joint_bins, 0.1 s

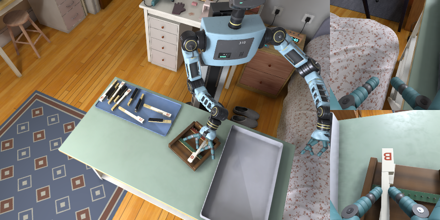R joints 16 -9 -12 99 -40 -87 136, 567 -230 106, 52 -47 -72, -67 -74 0, 112, tips 19 -88 118, 19 88 118, -19 12 132, -19 -12 132. L joints 38 51 -35 79 -121 48 -89, 663 368 124, 70 -15 -69, -20 -98 0, 112, tips 19 88 119, 19 -88 119, -19 -17 132, -19 17 131. Torso joints 736. Base. Camera 1061 -457 1254, -55 5 -83, 9 100 0

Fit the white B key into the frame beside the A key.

134 128 125 119 127 124 139 255 128 128 128 128 128 128 128 128 128 128 128 128 128 128 128 128 128 128 128 255 128 128 128 128 128 128 128 128 128 128 128 128 128 128 128 128
